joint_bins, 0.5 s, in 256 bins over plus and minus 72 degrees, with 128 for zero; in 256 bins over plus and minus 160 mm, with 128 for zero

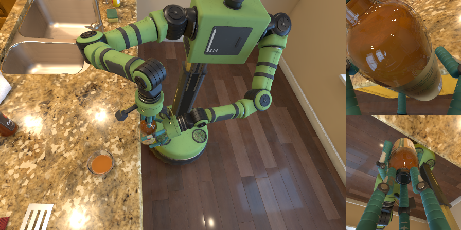R joints 73 70 -55 117 -86 109 76, 398 -318 1130, 0 1 -100, -49 -87 0, 27. L joints 52 -7 -84 76 -131 18 2, 414 -335 1019, 17 -94 -31, -98 -18 0, 102. Torso joints 828. Camera 713 -345 1704, -49 17 -85, 11 98 13

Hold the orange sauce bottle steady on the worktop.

128 128 128 128 128 128 128 0 129 128 127 128 128 127 129 204 128
